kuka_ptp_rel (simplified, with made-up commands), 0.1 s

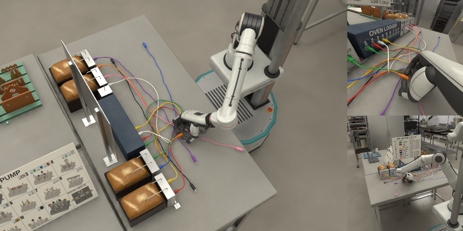R joints -44 27 96 -71 83 132, 616 279 2, 43 7 -90, 15 -99 0, 7, tips 25 46 155, 25 87 156, 9 62 105, -14 57 94, -30 56 85. Torso joints 351. Base. Camera 1110 931 1583, -29 -42 -86, -86 51 4

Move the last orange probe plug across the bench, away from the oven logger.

GRIP(6.8)
